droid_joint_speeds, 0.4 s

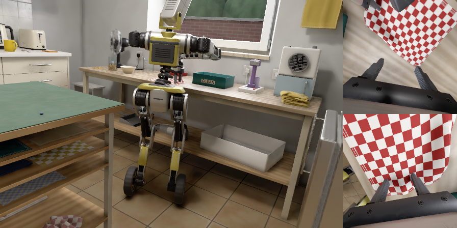R joints 79 21 -95 96 79 -83 10, 414 -36 794, 0 0 -100, 92 -39 0, 59. L joints 86 7 -80 52 -100 91 41, 581 50 896, 6 -2 -100, 6 100 -2, 84. Torso joints 347. Base. Camera -1658 -289 1121, 95 13 -28, 16 -98 8

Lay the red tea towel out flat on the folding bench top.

[0.00, -0.02, 0.00, 0.04, -0.01, -0.02, 0.05, 0.58, 0.00, 0.00, 0.00, 0.00, 0.00, 0.00, 0.00, 0.24, 0.000, 0.000, 0.000, 0.000]
